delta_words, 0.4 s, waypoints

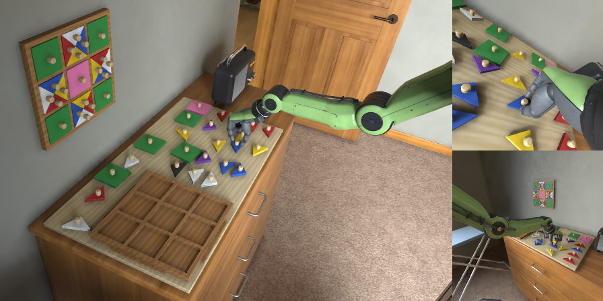R 125 763 1046, 2 100 -1, -80 2 60, 13, tips 15 27 125, 15 66 125, 6 44 75, -10 40 66. Base. Camera 802, 7 61 79, 99 -11 0

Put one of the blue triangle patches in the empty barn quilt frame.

R down 2 tipleft 1 close 1t500500500i500500500m500500500r500500500 B500500500
